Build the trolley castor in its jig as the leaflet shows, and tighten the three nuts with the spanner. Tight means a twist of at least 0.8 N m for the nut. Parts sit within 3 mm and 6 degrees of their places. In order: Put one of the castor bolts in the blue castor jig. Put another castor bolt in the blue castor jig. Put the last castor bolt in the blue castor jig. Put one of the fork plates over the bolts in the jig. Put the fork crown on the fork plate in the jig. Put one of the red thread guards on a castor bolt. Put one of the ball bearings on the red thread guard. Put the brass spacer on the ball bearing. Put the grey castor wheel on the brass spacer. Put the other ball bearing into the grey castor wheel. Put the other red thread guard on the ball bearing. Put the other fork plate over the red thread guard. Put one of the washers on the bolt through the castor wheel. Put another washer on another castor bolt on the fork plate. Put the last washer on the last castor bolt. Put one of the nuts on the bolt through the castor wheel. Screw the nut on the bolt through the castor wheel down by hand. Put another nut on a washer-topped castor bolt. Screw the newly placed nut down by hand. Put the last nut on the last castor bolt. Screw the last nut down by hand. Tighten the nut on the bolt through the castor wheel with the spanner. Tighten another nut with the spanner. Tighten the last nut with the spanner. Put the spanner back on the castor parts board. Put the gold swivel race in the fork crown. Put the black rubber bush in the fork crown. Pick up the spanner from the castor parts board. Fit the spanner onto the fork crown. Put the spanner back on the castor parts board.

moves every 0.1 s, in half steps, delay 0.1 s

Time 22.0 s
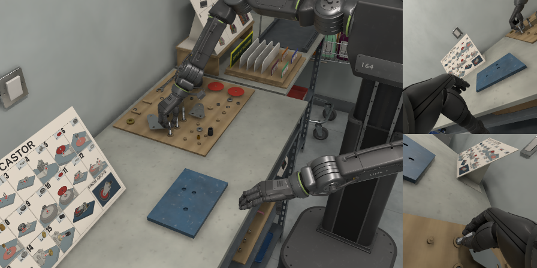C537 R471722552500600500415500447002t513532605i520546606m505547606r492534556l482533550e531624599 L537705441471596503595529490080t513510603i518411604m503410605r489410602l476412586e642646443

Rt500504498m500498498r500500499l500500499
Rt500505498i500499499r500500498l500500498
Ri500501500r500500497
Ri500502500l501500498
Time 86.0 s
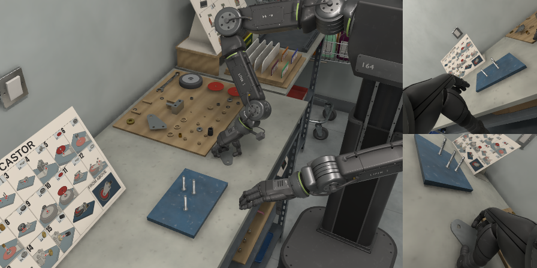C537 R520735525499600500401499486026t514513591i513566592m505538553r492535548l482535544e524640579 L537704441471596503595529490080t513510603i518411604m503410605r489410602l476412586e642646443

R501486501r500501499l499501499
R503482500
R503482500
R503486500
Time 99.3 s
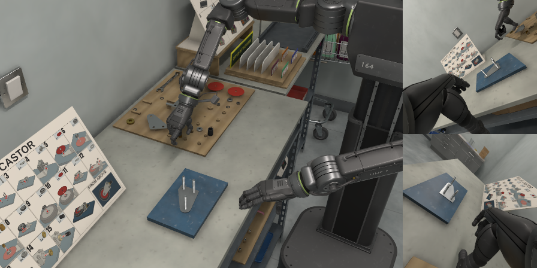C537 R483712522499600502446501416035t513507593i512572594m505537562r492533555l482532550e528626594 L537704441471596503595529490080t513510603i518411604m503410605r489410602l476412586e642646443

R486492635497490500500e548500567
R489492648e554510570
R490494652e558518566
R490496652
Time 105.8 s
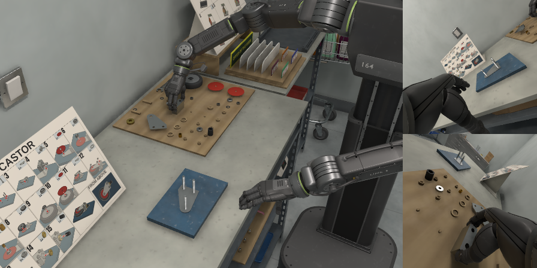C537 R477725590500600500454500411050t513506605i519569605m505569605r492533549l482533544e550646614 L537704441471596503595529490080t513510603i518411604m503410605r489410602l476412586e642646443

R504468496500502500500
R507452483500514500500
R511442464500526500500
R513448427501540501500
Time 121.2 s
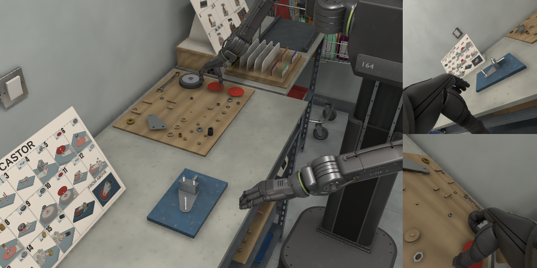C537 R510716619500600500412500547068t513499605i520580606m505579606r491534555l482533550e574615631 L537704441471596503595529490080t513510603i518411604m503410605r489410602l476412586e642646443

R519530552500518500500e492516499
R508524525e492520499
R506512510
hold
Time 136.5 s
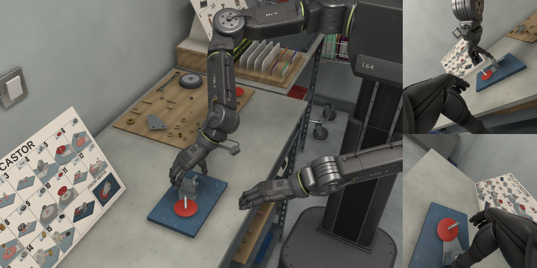C537 R492709474494599508414499449080t513493604i517586605m503586605r489586602l477584588e520629547 L537705441471596503595529489080t513510603i518411604m503410605r489410602l476412586e642645443

R539506647492514497500
R539508650493516495500
R539510653493516495500
R540512651493514495500
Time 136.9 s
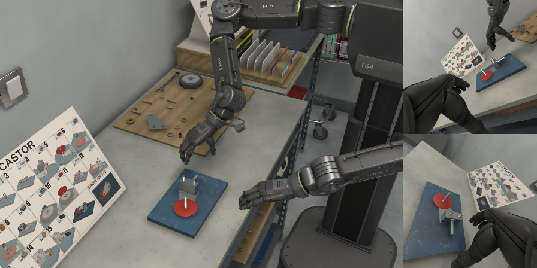C537 R498710499496600503410498457080t513493604i517586605m503586605r489586602l477584588e520628571 L537705441471596503595529490080t513510603i518411604m503410605r489410602l476412586e642645443

R541514653493514495500
R542514650493514495500
R542512650493516498500
R543512649493516498500e582478611 Le497500503
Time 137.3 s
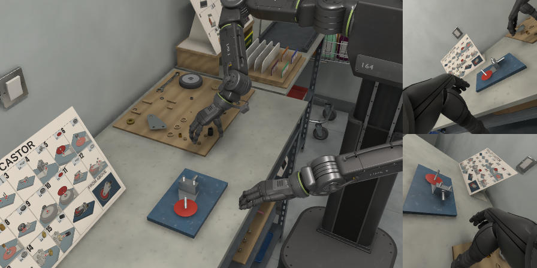C537 R505712526498600499406498465080t513493604i517586605m503586605r489586602l477584588e529627595 L537704441471596503595529490080t513510603i518411604m503410605r489410602l476412586e642645443

R545512647492514497500e591478606
R545514647492514497500e600476598
R543512649492514497500e608474586
R542512647493514495500e614474578
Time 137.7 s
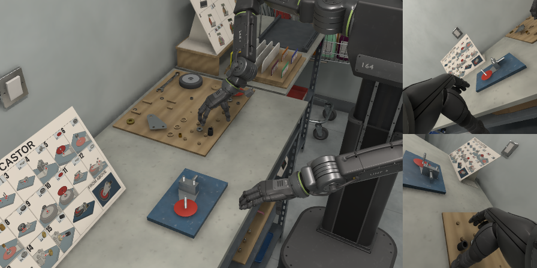C537 R512714552499600494404497473080t513493604i517586605m503586605r489586602l477584588e544622615 L537704441471596503595529489080t513510603i518411604m503410605r489410602l476412586e642645443

R539510647493514495500e616476565
R540510648493514498500e621480556
R543510649493514498500
R543510646493516498500
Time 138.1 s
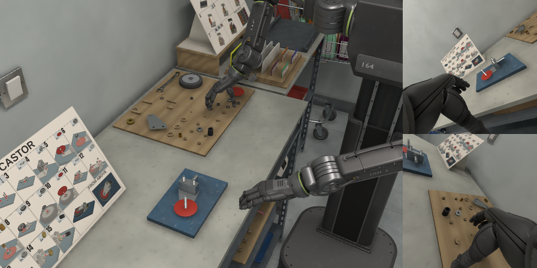C537 R518716578500599489402498482080t513493604i517586605m503586605r489586602l477584588e566618628 L537704441471596503595529490080t513510603i518411604m503410605r489410602l476412586e642645443

R542510639492514497500
R535518624493514498500e588508515
R529528605495512497500e552512507
R521538572e518522503
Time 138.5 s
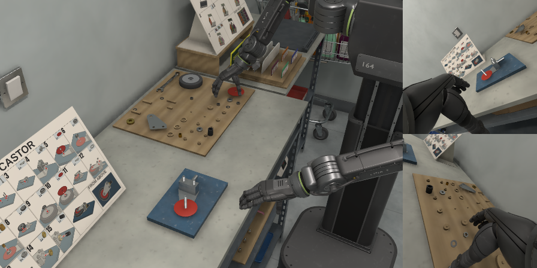C537 R525719601500599484400499490080t513493604i517586605m503586605r489586602l477584588e586617633 L538704441471596503595529490080t513510603i518411604m503410605r489410602l476412586e642645443

R513540539499504499500e507530502
R509528516e497524500
R504514504e494512500
Re494502500
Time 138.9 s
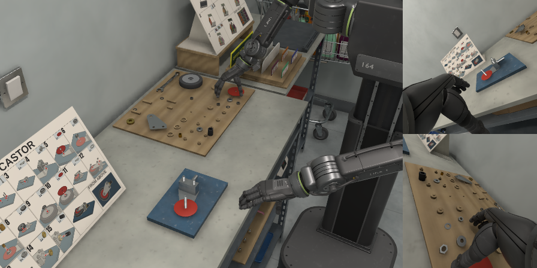C537 R527725609501599483400500493080t513493604i517586605m503586605r489586602l477584588e589622634 L537704441471596503595529490080t513510603i518411604m503410605r489410602l476412586e642646443

hold
hold
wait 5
Rm500499500
Rt500499500i499501500m500488499r500494500l499500500
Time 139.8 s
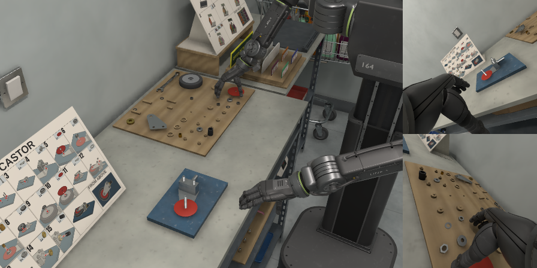C537 R527726609501599483400500493080t513493604i517586605m503586605r489586602l477584588e589622634 L537704441471596503595529490080t513510603i518411604m503410605r489410602l476412586e642645443

Rt500498499i497502499m500467488r501470495l501484504
Rt500497499i496502499m501456470r502453477l505459496
Rt500497499m502467462r502459457l506452473
Ri498503499m501485472r502480462l503470460
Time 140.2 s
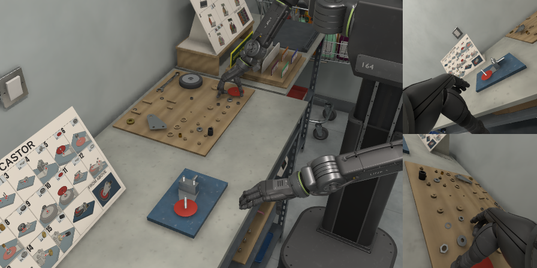C537 R527726609501599483400500493061t513491603i514586605m504544584r490544587l480550591e589622634 L537704441471596503595529490080t513510603i518411604m503410605r489410602l476412586e642646443

Rr501496479l500493470
Rm500499495l500501486
Rr500500497l501500497
Rl501500497
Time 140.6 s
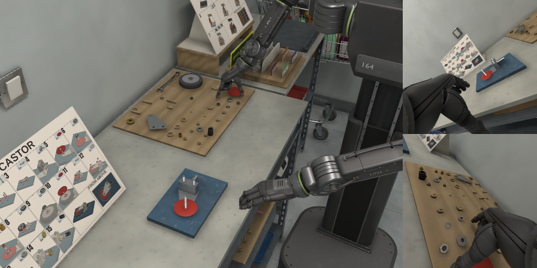C537 R527726609501599483400500493060t512489603i513589604m505536563r492533557l482532552e589622634 L537704441471596503595529490080t513510603i518411604m503410605r489410602l476412586e642646443

hold
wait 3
R503500500t500507502i500498501
R503502500t500511499i500493501
R503504500t500514494i500489496
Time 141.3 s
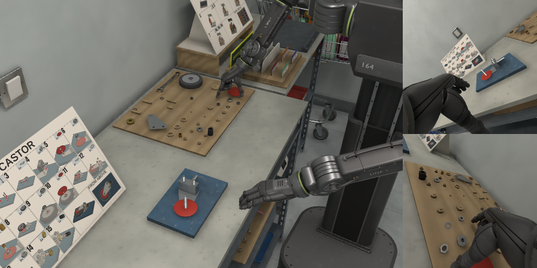C537 R527726608501599483400500493056t512493604i513587604m505536562r492533555l482532550e589622634 L537704441471596503595529490080t513510603i518411604m503410605r489410602l476412586e642645443

R503506497t500512488i500488491
Rt500509488i500489487
R503504500t501511493i500490491
R503504500t501510497i501490496
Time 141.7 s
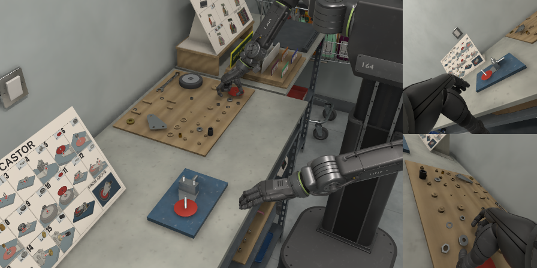C537 R527727608501599483400500493031t513509593i513570594m505536562r492533555l482532550e589623634 L537704441471596503595529490080t513510603i518411604m503410605r489410602l476412586e642646443

R503506500t500501500i500499500
R501506499t501509497i502491497m500500498r500501498l500500498
R501506499t500502499i500497499m501500500r500501500l500500499
R501512499t500504499i501493498m501500500r500500499
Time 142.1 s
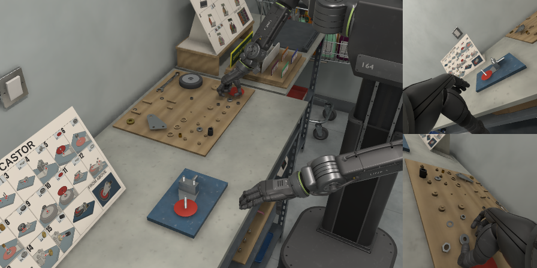C537 R527728608501599483400500493017t514518590i514561591m505536561r492534554l482533549e588624634 L537704441471596503595529490080t513510603i518411604m503410605r489410602l476412586e642645443

R501518499t500497501i500501501m500500501r500500501l500500501
R503518500t500499501i500502501e504524499
R503512500t500499500r500500501e504520499
Re506508500
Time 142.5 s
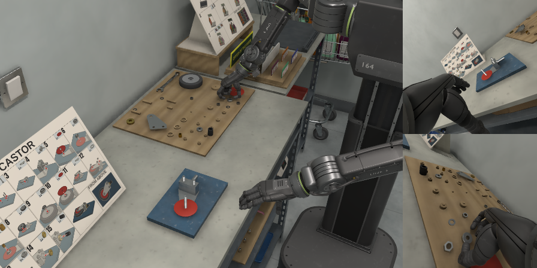C537 R526731608501599483400500493018t514518591i514561591m505536562r492534555l482533550e589627634 L537704441471596503595529490080t513510603i518411604m503410605r489410602l476412586e642645443

hold
hold
hold
hold
R499502501499502499500
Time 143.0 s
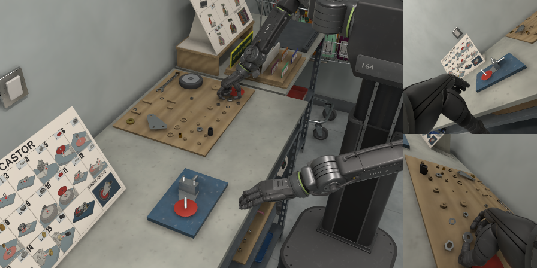C537 R527731608501599483400500493018t513518590i514561592m505536562r492534555l482533550e589628634 L537704441471596503595529490080t513510603i518411604m503410605r489410602l476412586e642646443

R497504500e499512499
R497504500
hold
hold
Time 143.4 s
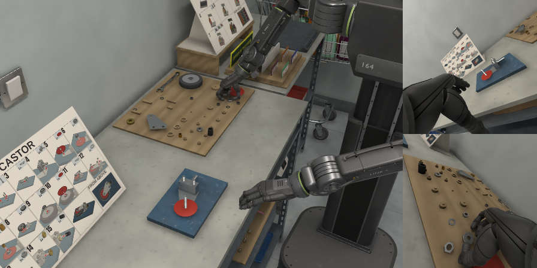C537 R526732608502598483400501494018t513518590i514561592m505536562r492534555l482533550e589629634 L537704441471596503595529490080t513510603i518411604m503410605r489410602l476412586e642645443

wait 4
R503502500 L503500500
R503504500 L503504500
R503504500e497506500 Le501510501
hold
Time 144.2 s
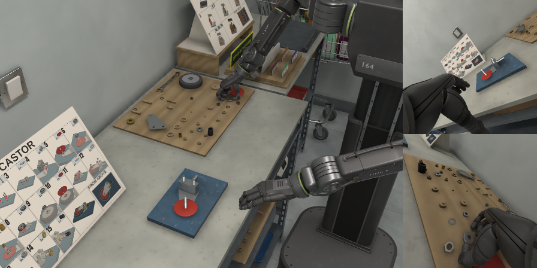C537 R526733608502598483400501494018t513518590i514561592m505536562r492534555l482533550e589630634 L537705441471596503595529490080t513510603i518411604m503410605r489410602l476412586e642646443

hold
hold
hold
Rt501504500i500496500
Rt501505500
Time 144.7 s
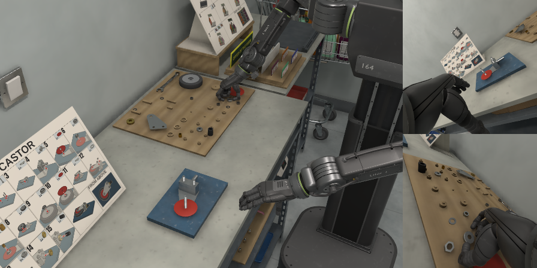C537 R526733608501598483400500494018t513518590i514561591m505536562r492534555l482533550e589630634 L537705441471596503595529490080t513510603i518411604m503410605r489410602l476412586e642647443

Ri500495500
Ri500496500
Ri500496500
R501500501t500502500i500496500
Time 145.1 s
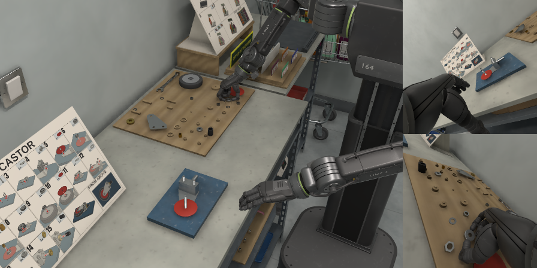C537 R526733608502598483400501494011t514522590i514556591m505536562r492534555l482533550e589630634 L537705441471596503595529490080t513510603i518411604m503410605r489410602l476412586e642647443

Rt500501500i500500501
Ri500498499l500500499
Rt500503498i501496498m500500498r500500498l501500498
Rt500504498i501495498m500500497
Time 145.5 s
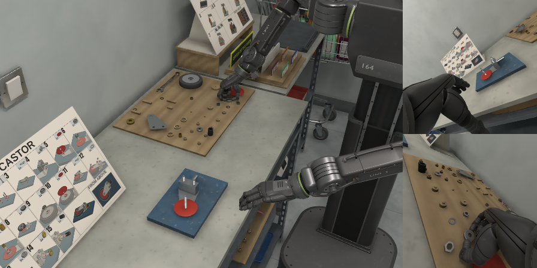C537 R526733608502598483400500494010t515523590i515554591m505536562r492534555l482533550e589630634 L537705441471596503595529490080t513510603i518411604m503410605r489410602l476412586e642647443

Rt500505498i501494498r500500498l501500498
Rt500504499m500500497r500500498l501500498
Rt500502500i500496500r500500498
Rt500501500i500497500m500500497r500500498l500500498
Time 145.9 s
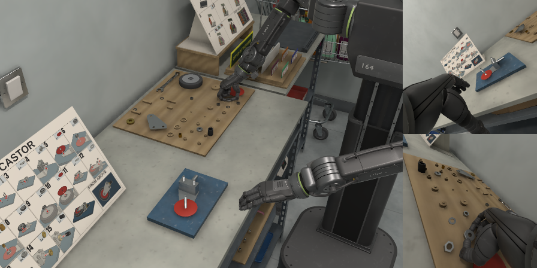C537 R526733608502598483400500494008t515524590i515554591m505536559r492534553l483533547e589630634 L537705441471596503595529490080t513510603i518411604m503410605r489410602l476412586e642647443

Rr500500498
Rt500502499i501497498m500501499r500501498l500501499
Rt500503499i501496498m500501499
Rt500504499i501495498m500501499r500501498l500501499
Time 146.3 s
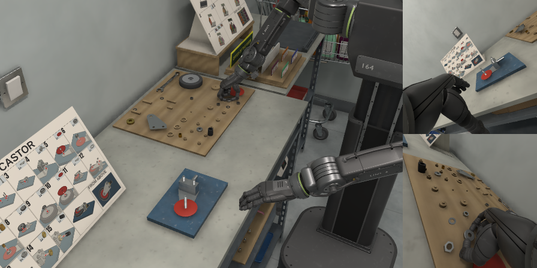C537 R526733608501598483400500494009t515524590i515554591m505537556r492534550l482533545e589630634 L537705441471596503595529490080t513510603i518411604m503410605r489410602l476412586e642647443

Ri501494498m500501498
Rt500505498r500501498l500501498
Rm500500498
hold
Rr499501499
hold
R503496500
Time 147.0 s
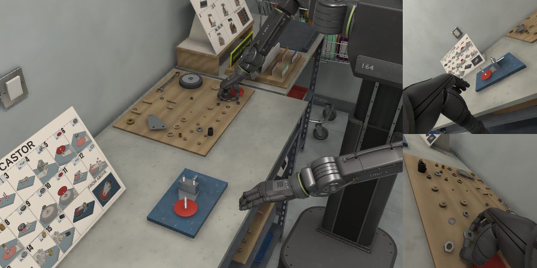C537 R526733608502598483400500494009t515524590i515554591m505538553r492536548l482535543e589630634 L537705441471596503595529490080t513510603i518411604m503410605r489410602l476412586e642647443

R503486500
R501472499t500503499i500496498
R502456496500498500500t500501500i500497499m500500501
R498450486499496499500m500500502r500499502l500500501
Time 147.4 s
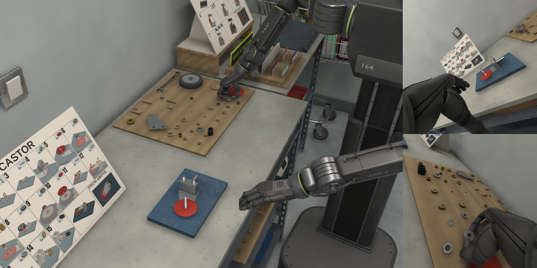C537 R526730608502598483400501494009t515524590i515554591m505538553r491536547l482535543e589628634 L537705441471596503595529490080t513510603i518411604m503410605r489410602l476412586e642647443

R490456458500492500500m500499503l500499502
R479466428499490501500
R471478400499488501500t500502499r500500501
R466484383499488501500
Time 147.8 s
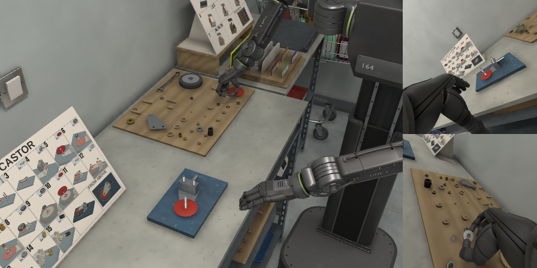C537 R523723599502598483401500489008t515524591i515553591m505537556r491535549l482534545e584620633 L537705441471596503595529490080t513510603i518411604m503410605r489410602l476412586e642647443

R467488366500486500500t500503498i501497498
R465486355500486500500t500504498i501496498m500501499r500500499l501501499e373496452
R464486348500484500500m500501498
R463486346499484501500t500505498i501495498r500501498
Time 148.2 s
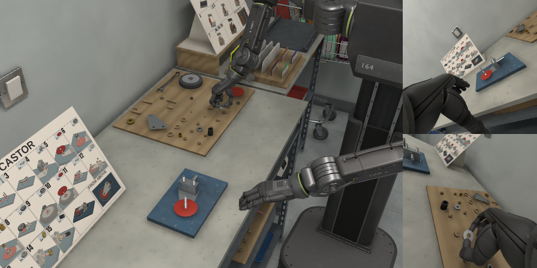C537 R517721575504598483402501481009t515524591i515553591m505537555r491535549l482534545e565619628 L537705441471596503595529490080t513510603i518411604m503410605r489410602l476412586e642647443

R463488346499484501500m500500498l500501499
R463488346499484501500t500506497i500494498
R463486346500484500500r500500499l500500499
R463486346500484500500
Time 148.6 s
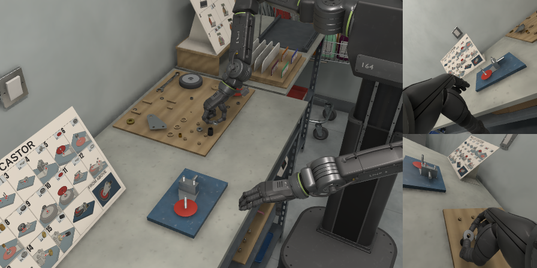C537 R510719548505598483404500471008t514524591i515552591m505537553r491536548l482535543e545621615 L537705441471596503595529490080t513510603i518411604m503410605r489410602l476412586e642647443

R463486349499484501500
R464486350499486501500
R464484350499486501500
R465484352499484501500
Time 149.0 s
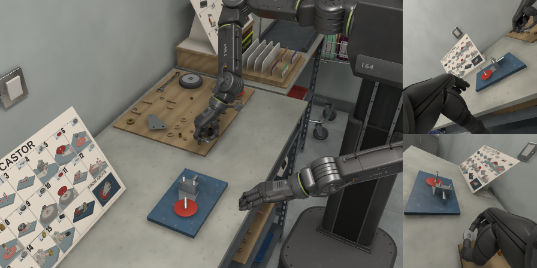C537 R503717521507598484407501462008t514524591i515552591m505537553r491536547l482535543e530626598 L537705441471596503595529490080t513510603i518411604m503410605r489410602l476412586e642646443

R467484351499484501500
R465484352500484503500
R465484358500486503500
R466486365500486503500e478512378
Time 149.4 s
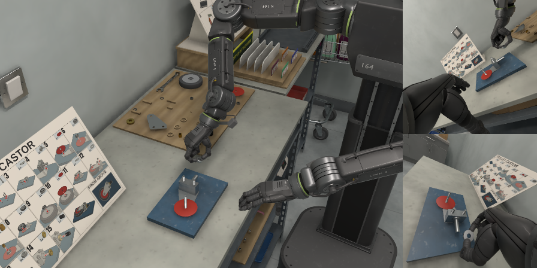C537 R496715494509598484411501454008t514524591i515552591m505537553r491536547l482535543e522630578 L537705441471596503595529490080t513510603i518411604m503410605r489410602l476412586e642646443

R465486379499488501500e486504384
R466486392499490501500
R470488409500490503500
R476496425500492503500
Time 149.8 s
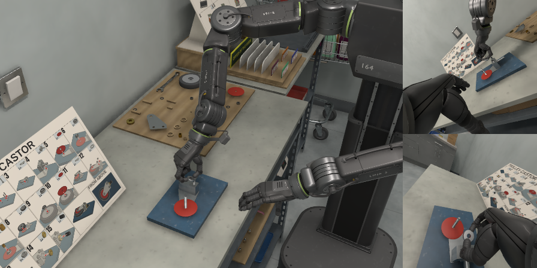C537 R490713473510598485415501447008t514524591i515552591m505537553r491536547l482535543e519632558 L537705441471596503595529490080t513510603i518411604m503410605r489410602l476412586e642646443

R485506447
R489514467
R495512486
Rt501506497i501495499
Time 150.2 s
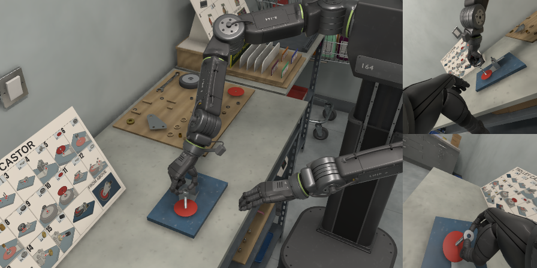C537 R488715463510598485417501444008t514524591i515552591m505537553r491536547l482535543e520633547 L537705441471596503595529490080t513510603i518411604m503410605r489410602l476412586e642646443

R501500501499500501500t501504498i500497500
R501498501t501503499i500498500m500500501r500500501l500500501
Rm500500502r500499502l500499502
Rt500503498m500500503r500499502
